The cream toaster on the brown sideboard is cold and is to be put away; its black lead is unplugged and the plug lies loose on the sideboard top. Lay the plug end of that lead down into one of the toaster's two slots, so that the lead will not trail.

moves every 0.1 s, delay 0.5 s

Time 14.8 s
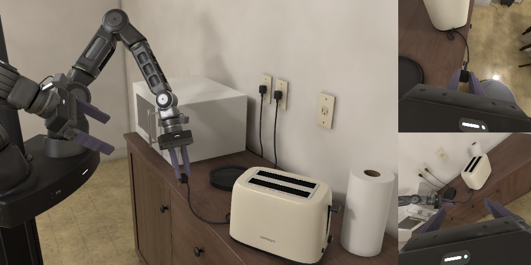C521 R442584473569560541525533409110e319521474 L483653546521587455409500458025e424532613

hold
hold
hold
hold
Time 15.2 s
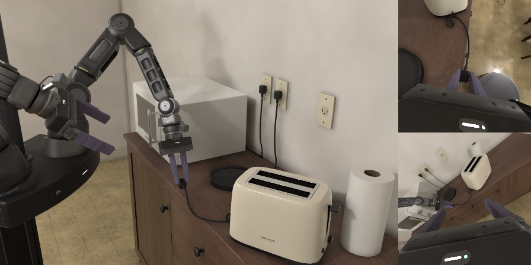C521 R442584473568560541525533409110e319521474 L482660551518589458408500462025e427535614

L499499499
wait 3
L498499502
L497499503501500501500
L496499504
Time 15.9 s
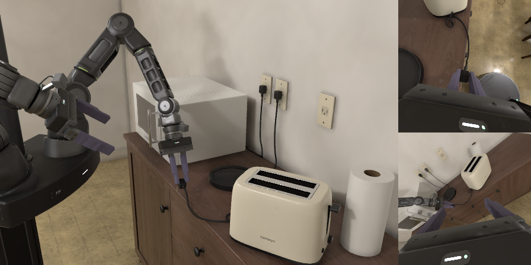C521 R442584473569560541525533409110e319521474 L482660551518589458408500462025e427535614

L495499504501500501500
L495499504
L495499504502500500500
L495499505
L495499505501500501500
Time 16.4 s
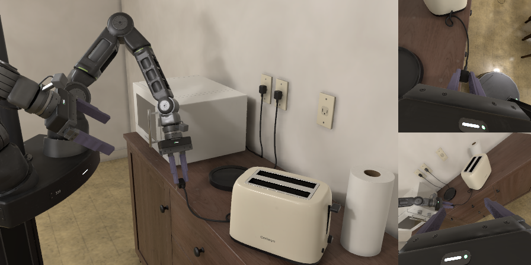C521 R442584473569560541525533409110e319521474 L481660552517590459408500462025e427535614

L495499504501500501500
L495499504
L495499504501500501500
L495499505
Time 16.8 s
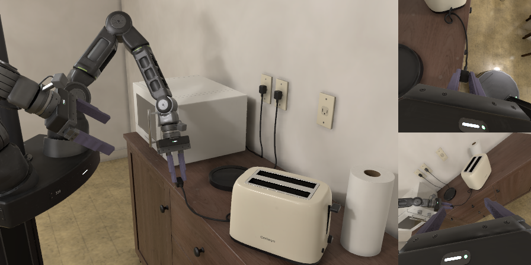C521 R442584473568560541525533409110e319521474 L479660553517590460408500462025e425533613

L495499505502500501500
L495499504
L494499504
L494499505501500500500
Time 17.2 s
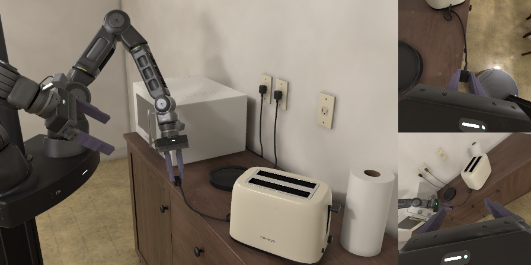C521 R442584473568560541525533409110e319521474 L477660555516591461408500462025e424532613

L495499505501500501500
L495499504501500501500
L495499504
L495499505502500501500
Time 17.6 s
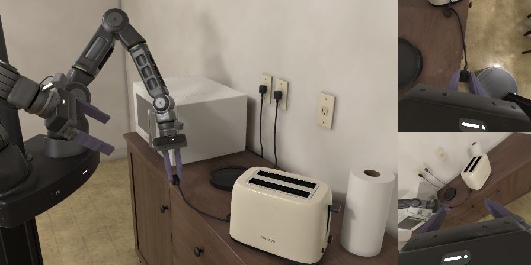C521 R442584473568560541525533409110e319521474 L475659557515592463408500462025e422531613

L495499505
L494499504
L495499504
hold
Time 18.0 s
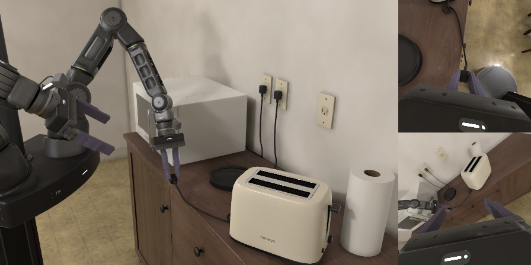C521 R442584473568560541525533409110e319521474 L473659559515592464408500462025e421530613

L498499501501500501500
hold
hold
L499498502501501500500
